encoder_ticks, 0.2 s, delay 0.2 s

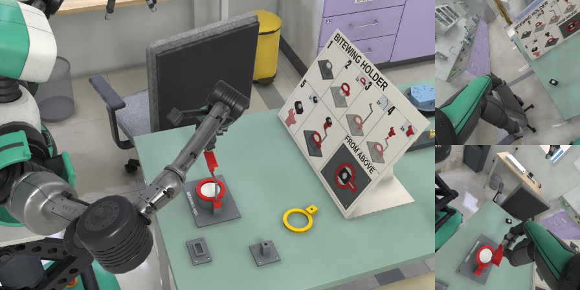R joints 142 65 -114 104 133 -74 -48, 465 -204 174, 1 -4 -100, 13 99 -4, 0, tips 16 43 120, 23 57 124, 7 60 124, -10 41 63, -21 39 57. L joints 120 52 -52 114 88 -115 57, 421 189 335, 0 0 -100, -100 0 0, 96, tips 15 12 123, 21 -106 124, 4 -106 125, -13 -107 122, -28 -104 102. Torso joints 178. Base. Camera 125 -1000 955, 31 68 -67, 91 -41 0
3666,2791,750,3236,3566,1211,1503,0,16,43,120,23,57,124,7,60,124,-10,41,63,-21,39,57,3418,2641,1452,3342,3051,738,2701,96,15,12,123,21,-106,124,4,-106,125,-13,-107,122,-28,-104,102,178,0,0,2048

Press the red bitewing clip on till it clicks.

3646,2803,744,3245,3551,1224,1492,14,15,32,124,24,63,126,6,61,126,-10,40,66,-21,39,59,3419,2634,1449,3337,3048,737,2703,96,15,12,123,21,-106,124,4,-106,125,-13,-107,122,-28,-104,102,177,0,0,2048
